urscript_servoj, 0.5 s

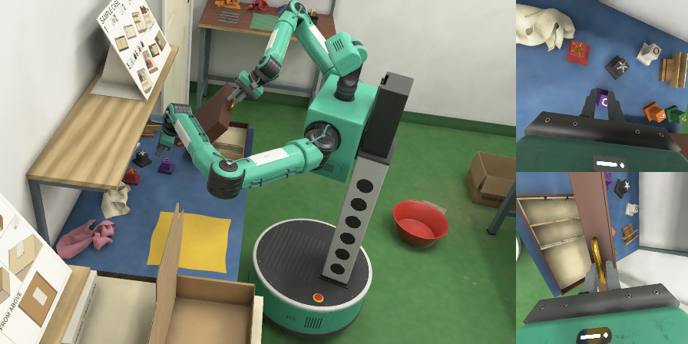R joints 124 19 -99 124 -100 73 2, 478 41 1005, 58 19 -79, 75 25 61, 16. L joints 103 64 -99 107 82 -72 67, 628 356 893, 39 -4 -92, 34 -92 19, 21. Torso joints 481. Base. Camera -142 1690 2007, 22 -76 -61, -92 -36 13
servoj([2.1690, 0.3247, -1.7232, 2.1579, -1.7440, 1.2710, 0.0284]) # right
rq_move(218) # right
servoj([1.7915, 1.1158, -1.7250, 1.8696, 1.4298, -1.2644, 1.1755]) # left
rq_move(207) # left
set_torso([0.481])
set_base([0.000, 0.000, 0.0000])

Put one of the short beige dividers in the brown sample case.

servoj([2.1646, 0.3143, -1.7463, 2.3135, -1.8840, 1.3024, 0.2207]) # right
servoj([1.7716, 0.8842, -1.7566, 1.7374, 1.3852, -1.2726, 1.3303]) # left
set_torso([0.480])
